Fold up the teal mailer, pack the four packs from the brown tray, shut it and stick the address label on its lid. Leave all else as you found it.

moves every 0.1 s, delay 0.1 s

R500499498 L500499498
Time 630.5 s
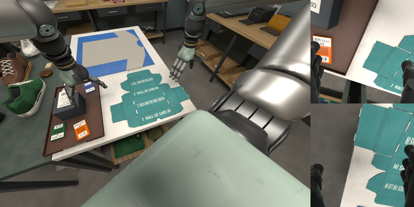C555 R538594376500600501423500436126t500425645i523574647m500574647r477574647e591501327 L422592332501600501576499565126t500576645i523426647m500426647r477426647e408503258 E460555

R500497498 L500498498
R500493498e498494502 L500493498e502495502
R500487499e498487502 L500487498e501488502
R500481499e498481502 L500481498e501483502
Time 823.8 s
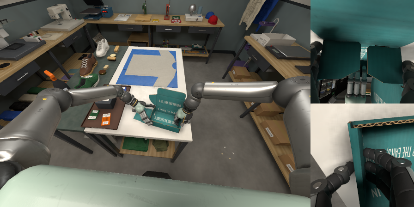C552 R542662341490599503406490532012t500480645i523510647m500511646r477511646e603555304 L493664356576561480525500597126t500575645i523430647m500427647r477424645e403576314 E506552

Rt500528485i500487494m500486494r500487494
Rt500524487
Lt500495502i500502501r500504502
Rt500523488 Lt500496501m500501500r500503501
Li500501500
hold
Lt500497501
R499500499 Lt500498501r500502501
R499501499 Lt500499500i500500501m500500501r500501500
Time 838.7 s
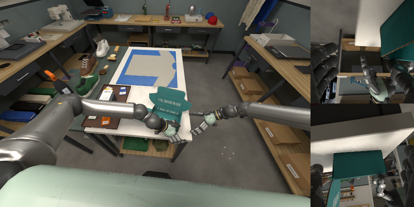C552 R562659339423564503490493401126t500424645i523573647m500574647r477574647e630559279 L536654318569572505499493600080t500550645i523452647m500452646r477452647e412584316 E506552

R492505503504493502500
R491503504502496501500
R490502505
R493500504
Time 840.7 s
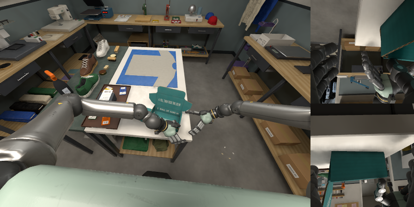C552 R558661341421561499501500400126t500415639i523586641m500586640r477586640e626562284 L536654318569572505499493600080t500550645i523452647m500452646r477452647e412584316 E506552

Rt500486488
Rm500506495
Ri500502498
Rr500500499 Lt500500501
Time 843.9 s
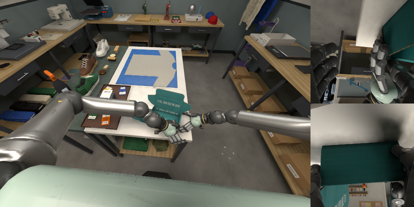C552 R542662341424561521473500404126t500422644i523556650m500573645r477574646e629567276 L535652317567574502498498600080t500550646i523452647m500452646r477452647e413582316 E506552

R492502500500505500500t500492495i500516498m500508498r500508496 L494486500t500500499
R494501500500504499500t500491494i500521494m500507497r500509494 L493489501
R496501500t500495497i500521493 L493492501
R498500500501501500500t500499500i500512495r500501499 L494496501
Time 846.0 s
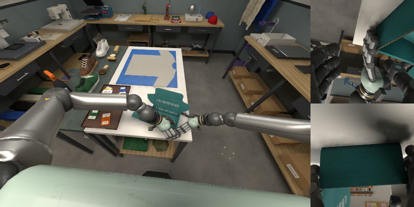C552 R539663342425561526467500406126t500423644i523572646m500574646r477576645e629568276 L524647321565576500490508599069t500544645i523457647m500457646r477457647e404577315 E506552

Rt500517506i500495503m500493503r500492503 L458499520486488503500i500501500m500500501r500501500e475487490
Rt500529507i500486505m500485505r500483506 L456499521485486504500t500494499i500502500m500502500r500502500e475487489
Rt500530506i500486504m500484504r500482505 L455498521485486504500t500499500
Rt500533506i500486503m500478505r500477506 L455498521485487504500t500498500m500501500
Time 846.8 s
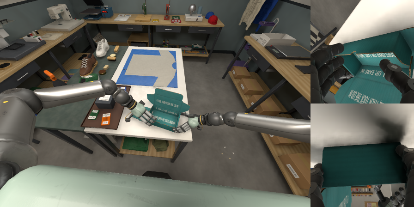C552 R540663342426562526467500406126t500429646i523562650m500573646r477573646e629568276 L487646339560579490452545575057t500537645i523463647m500463647r477463647e385568305 E506552

Rt500526505m500480505 L460503529482484505500
Rt500525506i500499501m500481505r500482506 L463504529481483505500e510493510
Rt500524505i500500501m500482504r500483505 L465504528482484504500
Rt500523505i500501500 L470506524486487504500
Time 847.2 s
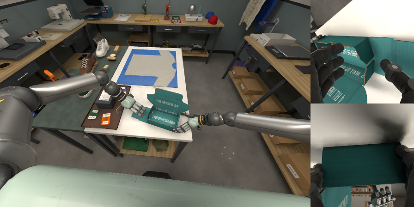C552 R540663342426562526467500406126t500428646i523562649m500572646r477572646e629568276 L470647351558580483434558548059t500539645i523462647m500462647r477463647e385565306 E506552

Rt500522505m500483504r500483505 L476510518490490503500
L485514510494494502500
L493516503
Rm500483505 L498510499
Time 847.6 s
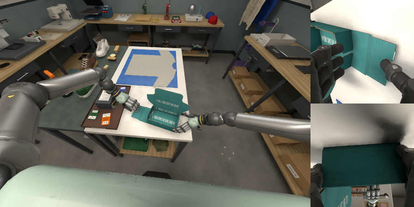C552 R540663342426562526467500406126t500428646i523562650m500572646r477573646e629568276 L460651359558578480426562527059t500539645i523462647m500462647r477463647e391566310 E506552

Rt500521505i500501500 L500503499
hold
hold
hold
hold
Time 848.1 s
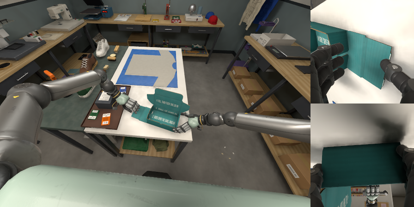C552 R540663342426562526467500406126t500428646i523563650m500572646r477573646e629568276 L459654360558579479426562527059t500539645i523462647m500462647r477463647e391567310 E506552

L501499499
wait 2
L500499498
hold
Rt500516505m500486504r500487505
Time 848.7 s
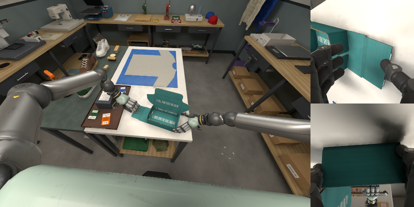C552 R540663342426562526467500406126t500428646i523563650m500572646r477573646e629568276 L459654360558579479426562527059t500539645i523462647m500462647r477463647e391567310 E506552

Rt500505502m500496502r500496502
Rt500499500m500501500r500500501
Rr500499500
Ri500502500r500499500
Rt500500501i500503500m500501500r500499501
Rt500498500i500505500m500503499r500501500 L500499499
Rt500494497i500512496m500506497r500505498
Rt500490494i500520491m500508495r500508496
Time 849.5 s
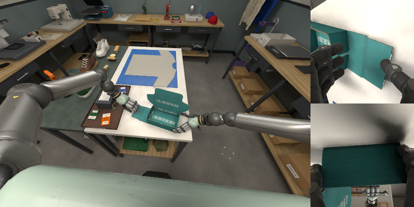C552 R540663342426562526467500406126t500423645i523566650m500576645r477578645e629568276 L459654360558579479426562527059t500539645i523462647m500462647r477463647e391567310 E506552

Ri500520489m500506496r500508495
Rt500495496i500510494r500504497
Ri500502498r500500499
hold
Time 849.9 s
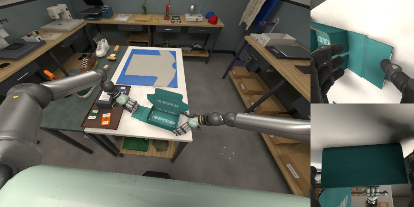C552 R540663342426562526467500406126t500416640i523584640m500583641r477584641e629568276 L459654360558579479426562527059t500539645i523462647m500462647r477463647e391567310 E506552

Rt500499500i500499501r500499501
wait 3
R499499499500501500500
R497499500
R495499501500501500500
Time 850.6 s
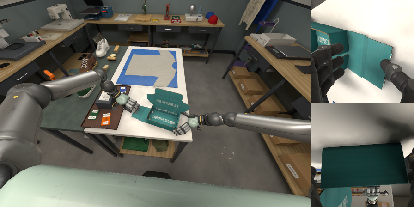C552 R539663342426562527466500406126t500415640i523583642m500583641r477583641e629568276 L459654360558579479426562527059t500539645i523462647m500462647r477463647e391567310 E506552

R494500502500501500500
R495500501500501500500
R497499501
hold
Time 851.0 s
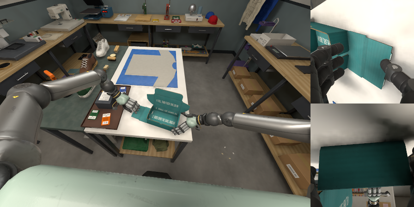C552 R537663343426562527465500406126t500415640i523583642m500583641r477583641e628569277 L459654360558579479426562527059t500539645i523462647m500462647r477463647e391567310 E506552

hold
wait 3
R501499499
hold
hold
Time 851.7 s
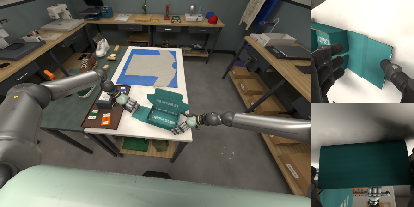C552 R537663343426562528465500406126t500415640i523583642m500583641r477583641e628569277 L459654360558579479426562527059t500539645i523462647m500462647r477463647e391567310 E506552

hold
Rt500505503i500496503m500497502r500495503
R500499500t500508505i500492505m500494504r500491505
Rt500511505i500489505m500491505r500489505
Rt500512503i500492503m500489504r500488503
Rt500503501i500494501m500501500r500501500
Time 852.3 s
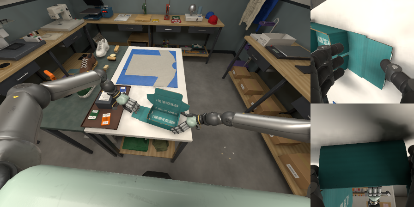C552 R537663343426562528465500406126t500421643i523576646m500579644r477577645e628569277 L459654360558579479426562527059t500539645i523462647m500462647r477463647e391567310 E506552

Rt500494497i500495500m500503499
Rt500498500i500498501m500494503r500495502
Rt500514505i500492503m500484505r500485504
Rt500530508i500488504m500478506r500479505
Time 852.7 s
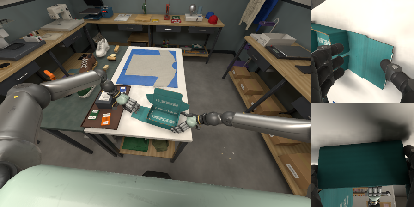C552 R537663343426562528465500406126t500420642i523571646m500577645r477576646e628569277 L459654360558579479426562527059t500539645i523462647m500462647r477463647e391567310 E506552

Rt500531508i500484504m500484504r500485504
Rt500522506i500489503m500491503r500491503
R500499499t500506502i500497501m500498501r500497501
R501498498t500498499i500501500m500501500r500500501
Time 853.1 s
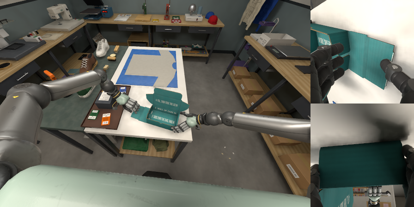C552 R537663343426562528465500406126t500425644i523569648m500570647r477570647e628569277 L459654360558579479426562527059t500539645i523462647m500462647r477463647e391567310 E506552

R502497498t500498500r500501500
R504495498t500499500i500501500m500501500
R509491496t500499500i500501500
R514487494t500498499i500503499m500503499r500502499
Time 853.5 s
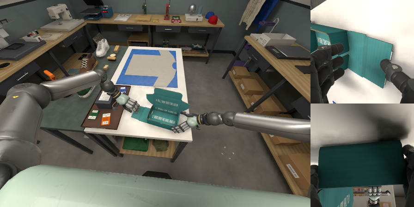C552 R538662343426562528465500406126t500421643i523571647m500573646r477572647e629568276 L459654360558579479426562527059t500539645i523462647m500462647r477463647e391567310 E506552

R517484493t500495497i500507497m500507497r500508497
R517483492t500497498i500508496m500506497
R511489494t500499499r500506497
R504495498
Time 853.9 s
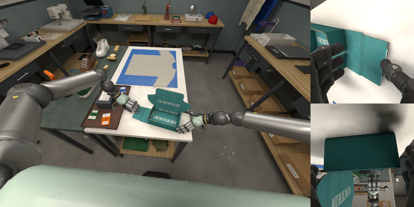C552 R545656340426562528465500406126t500418641i523576645m500578644r477578645e634564270 L459654360558579479426562527059t500539645i523462647m500462647r477463647e391567310 E506552

Rt500501501
hold
R500500499499501500500t500504503i500499501m500499501r500499501
R503498497497505499500t500508504i500496503m500495503r500495503
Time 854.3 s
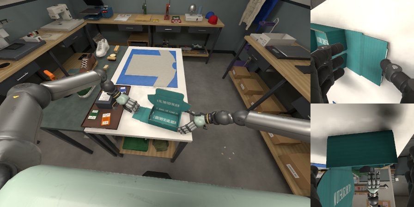C552 R546655340426562528465500406126t500418641i523579643m500580643r477580643e634563269 L459654360558579479426562527059t500539645i523462647m500462647r477463647e391567310 E506552

R505495496494509498500t500511503i500492503m500492503r500492503
R506493496491512498500t500511502i500490502m500489502r500489502
R507492496490513498500t500507501i500489501m500489501r500489501
R508492496490514497500t500501500i500489500m500490500r500490500
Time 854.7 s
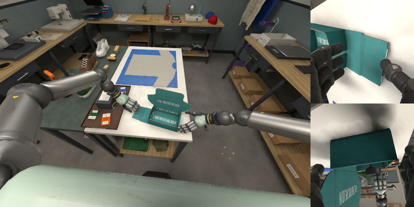C552 R548653339431565531454493411126t500428645i523572646m500572646r477572646e636562267 L459654360558579479426562527059t500539645i523462647m500462647r477463647e391567310 E506552

R508492496489515497500t500499500i500489500m500490500r500490500
R509492496488516497500t500503500i500489500m500490500r500490500
R509492496488516497500t500507500i500490500m500489500r500489500e501490501
R509492496488516497500t500510500i500489500m500489500r500489500
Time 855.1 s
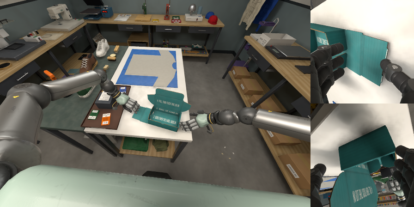C552 R552651338439572533438483424113t500430645i523560647m500560647r477560646e638559264 L459654360558579479426562527059t500539645i523462647m500462647r477463647e391567310 E506552

R508492496488516497500t500511499i500489500m500489500r500489500
R505493497488516497500t500511499i500488500m500489500r500489500
R502494498488516497500t500510499i500488500m500488500r500488500
R497495501488516497500t500510500i500488500m500488500r500488500
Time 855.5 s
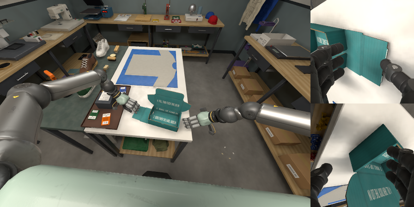C552 R556648336452582533419473448086t500442645i523545647m500546647r477546646e638556264 L459654360558579479426562527059t500539645i523462647m500462647r477463647e391567310 E506552

R492498502488516497500t500511500i500488500m500488500r500488500
R489499504488516497500t500511500i500488500m500488500r500488500
R487499505488516497500t500511500i500488500m500488500r500488500
R486499505488516497500t500511500i500490500m500489500r500489500
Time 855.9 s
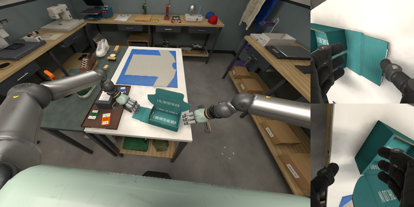C552 R553647337463589528408470475061t500453645i523531647m500532647r477532647e633554273 L459654360558579479426562527059t500539645i523462647m500462647r477463647e391567310 E506552

R486499505488516497500t500511500i500495500m500495500r500495500e475495534
R487500505487516496500t500512500i500497500m500496500r500496500e473495534
R487500505488516497500t500512500e473496531
R486502505488516497500t500512500
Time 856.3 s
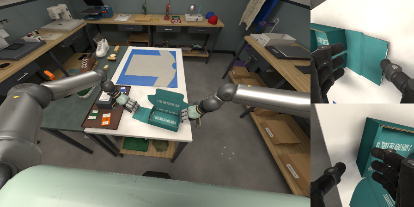C552 R548648340473595518404472503040t500465645i523522647m500522647r477523646e624553287 L459655360558579479426562527059t500539645i523462647m500462647r477463647e392567310 E506552

R486505505489515496500t500506498i500496499m500496499r500496499
R487510504492512496500t500501500i500499500m500499500r500499500
R490516503495507497500t500502500m500501500r500501500
R493519501497503497500t500503500i500499500m500499500r500499500
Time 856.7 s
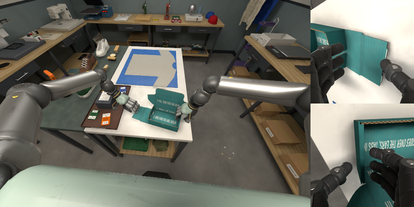C552 R542650342481598508406479528027t500474644i523520646m500519646r477520646e613553297 L459654359558579479426562527059t500539645i523462647m500462647r477463647e391567310 E506552

R496519500498501497500t500512497i500494499m500495499r500495499
R498518500t500502500i500501500m500501500r500501500
R500516499500500498500
R500513499
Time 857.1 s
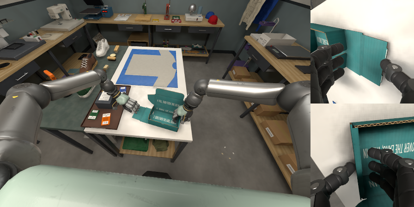C552 R540658343485599505406484531020t500480643i523518646m500518646r477518646e607557301 L459654359558579479426562527059t500539645i523462647m500462647r477462647e391567310 E506552

R500510499500500499500
R500505499
R501501499
hold
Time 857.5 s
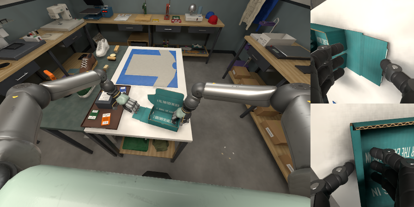C552 R540663343487599504406486531025t500478644i523521646m500521646r477521646e605560302 L459654359558579479426562527059t500539645i523462647m500462647r477463647e391567310 E506552

hold
R502499498t500501500i500499500m500499500r500499500
Rt500504500i500495500m500496500r500496500
R503499498
R503499498t500504500i500495500m500496500r500496500
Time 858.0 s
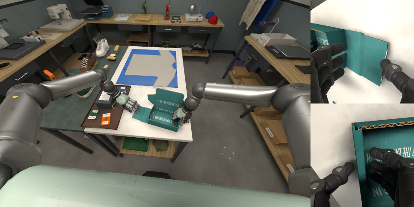C552 R540663343487599505406486531024t500478644i523520646m500520646r477520646e605560302 L459654359558579479426562527059t500539645i523462647m500462647r477463647e391567310 E506552

Rt500504500i500495500m500496500r500496500
Rt500504500i500495500m500496500r500496500
Rt500504500i500495500m500496500r500496500
Rt500504500i500495500m500496500r500496500
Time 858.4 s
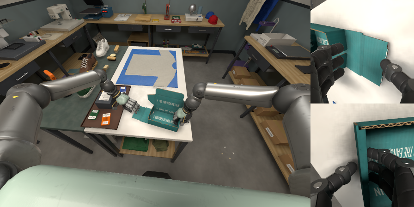C552 R541663343487599505406486531014t500483644i523514647m500515646r477515646e606559302 L459654359558579479426562527059t500539645i523462647m500462647r477463647e391567310 E506552

Rt500504500i500495500m500496500r500496500
Rt500501500i500498500m500496500r500496500
Rt500499500i500500499m500495500r500496500
R501498500498500500500t500501500i500498499m500499500r500501500 L500502499500499500500
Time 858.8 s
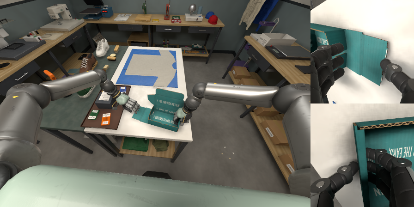C552 R541663343487599505406486531008t500485645i523510647m500511647r477511646e606559302 L459654359558579479426562527059t500539645i523462647m500462647r477462647e391567310 E506552

R501497501496500501500t500510496i500494498m500497498r500497498 L499506499
R501495503493500502500t500519491i500490496m500493496r500493496 L498507499500499500500
R502494504490500503500t500523488i500488495m500490495r500489495 L498507498500499500500
R503493505488500504500i500488495m500490496e485496510 L498506499
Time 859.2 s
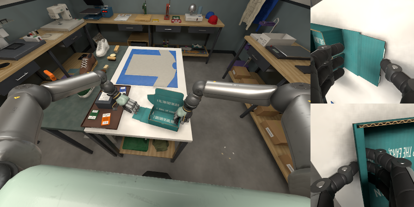C552 R541662343485599498406486532005t500487644i523509646m500510646r477510646e604559303 L459656360558579480426562526059t500539645i523462647m500462647r477462647e392568310 E506552

R502492505488500504500t500520490 L499506499
R502493505489500504500 L500506498
R502495504491500503500i500488495 L501505498
R502496502494500502500 L501505498
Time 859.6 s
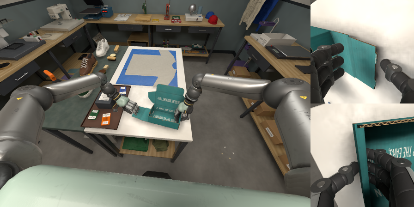C552 R542659345479596481407487535004t500488644i523509646m500510646r477510646e598558306 L458660359559579480426562525059t500539645i523462647m500462647r477462647e392569309 E506552

R501497500497500501500 L501504498
L501502498
hold
hold
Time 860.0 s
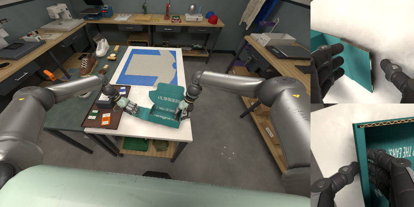C552 R542658346477594475407487535004t500488644i523509646m500510646r477510646e595558308 L458662359558579480426562525059t500539645i523462647m500462647r477462647e393570309 E506552

L507499497t500498500i500502500m500502500r500502500
L515499494t500495500i500505500m500505500r500505500
L521498492500499500500
L523496492t500495500i500505500m500505500r500505500
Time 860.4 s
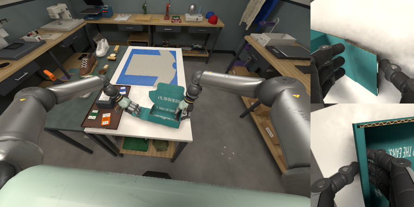C552 R542658346478594476407487535004t500488644i523509646m500510646r477510646e595558308 L462662358559579480425562525055t500537645i523465647m500465647r477465647e393571309 E506552

L520489501501500503500t500495500i500505500m500505500r500505500
L516482511502500505500t500494499i500503500m500503500r500503500
R500500498502500500500 L517476512502500506500t500486497i500506499m500506499r500506499
R500501497504500499500 L519474508502500506500t500483495i500507498m500507498r500507498
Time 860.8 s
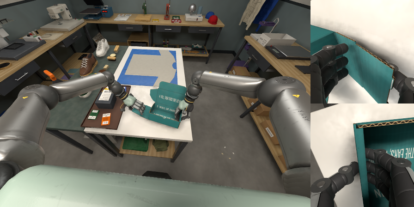C552 R542658346478594476407487535004t500488644i523509646m500509646r477510645e595558308 L470657360555582482422558525045t500532645i523470647m500469647r477470647e396570312 E506552

R499503494507500498500 L523472502503501507500t500501501i500500501m500501500r500500501
R498504492510500497500 L525475496503501507500t500508502i500498501m500498501r500497501
R497505491512500496500i500488495r500492497 L529477492503500507500t500511503e516486511
R497505492513500496500 L531481490502500506500t500507501
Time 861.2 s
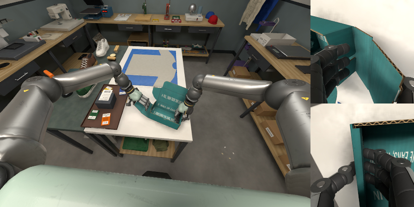C552 R542660344481597487407486534004t500487645i523508646m500508646r477508645e600558305 L479646361546587485417549528041t500530645i523472647m500472646r477471647e400564316 E506552

R497505494512499496500 L533486489502500505500i500499500
R498505495509499497500 L532491488501500504500
R498503496506500498500 L529494489501500503500t500499500
R499502498504500499500t500523488m500492497r500494498 L525497490501500502500t500497500
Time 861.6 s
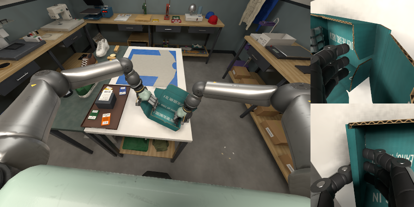C552 R541663343486599502406486532004t500486645i523508646m500508645r477508645e604559302 L493641357540591487414542528048t500536645i523471647m500471647r477470647e407561320 E506552

L521500491t500495500
Ri500491497m500494498r500495499 L516501493t500494500
L502500498499501498500t500491499
R496499500 L489498502498501496500t500487499
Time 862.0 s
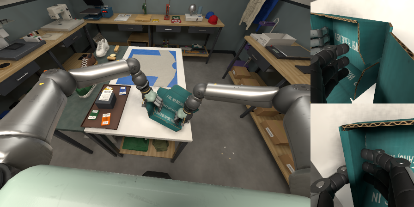C552 R542663342487599504406486532004t500484646i523506645m500507645r477507645e606560302 L499641355538592488413539528052t500540646i523471647m500471647r477470647e413561322 E506552

L477498506498500494500t500486499
L469497509498500494500t500487498
Rt500525486i500492497m500495498 L462497511498500494500
L458497513498500494500
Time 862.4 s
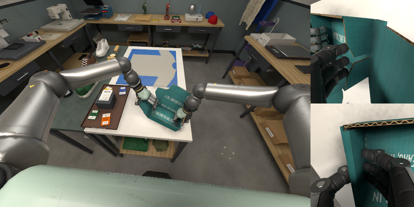C552 R541663343486599504406485531004t500485645i523507645m500507645r477508646e605560302 L489640358544589485416546528040t500529645i523470647m500471647r477469647e406562319 E506552

L458500513499500496500r500501500e483495492
L457504513499500497500t500499500e488496495
Rt500522488i500489496m500492497r500492497 L460508513499500497500t500501500e493498496
L461513512499500498500t500502501
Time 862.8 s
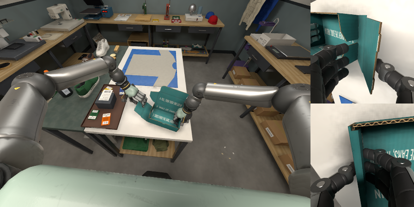C552 R541663343486599504406486531004t500487644i523508646m500509646r477510646e606560302 L471641364550585483419552527037t500526644i523470647m500471647r477470647e398560315 E506552

L465516511500500499500t500504501
Rt500520490i500488495m500490496r500490496 L472519508500500499500t500505501
L481520505
L488519503
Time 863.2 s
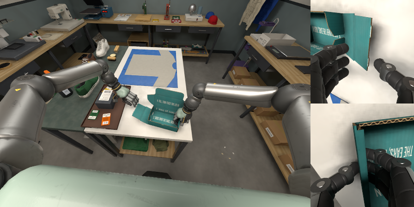C552 R541663343486599504406486531004t500488644i523509646m500510646r477510647e605560302 L458647369552584483420554527040t500528645i523470647m500471647r477470647e397562314 E506552

L494511501
hold
L501499498
hold
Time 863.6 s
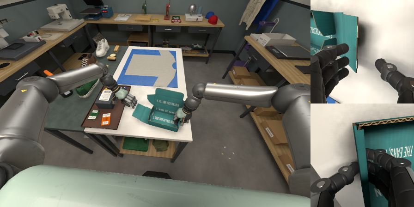C552 R541663342486599504406486531004t500488644i523509646m500509646r477510647e605560302 L454653370552584483420554527042t500531645i523470647m500471647r477470647e398564315 E506552

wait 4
L501499498
hold
hold
hold
R500500499500500499500t500510496i500493498m500495498r500495498 L502501498500500499500
R499501499t500499500i500499500m500499500r500499500 L504504497499500498500
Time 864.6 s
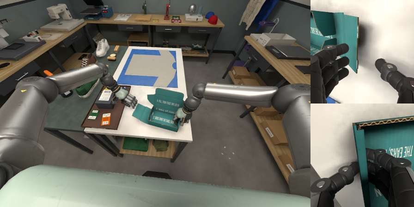C552 R541663343486599504406486531004t500488644i523509646m500509646r477510647e605560302 L455653370552584483420554527042t500531645i523470647m500471647r477470647e398564315 E506552

R498501500500500498500i500501500m500501500r500501500 L505506496499499497500
R497502500500500497500 L506506496499499497500
R496503500499500497500t500500499i500501500m500502500r500502500 L506507496499500497500
R495502500499499497500i500502500 L507508495499500497500
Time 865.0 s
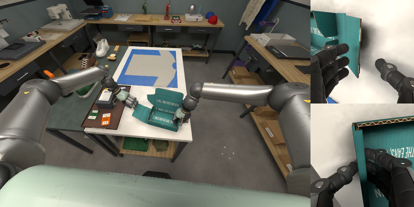C552 R540664343490599504406489531007t500486644i523510646m500511646r477511647e603560304 L457656369555581482423558525042t500531645i523470647m500471647r477470647e398566315 E506552

R496502501499499496500t500495500i500506500m500505500r500505500 L508508494
R495502501499500495500t500489501i500513500m500510500r500510500 L510506495500499498500
R495501500499500495500t500485501i500514500m500512500r500512500 L511505495
R496501500499499496500t500486501i500513500m500513500r500513500 L511505494500500499500
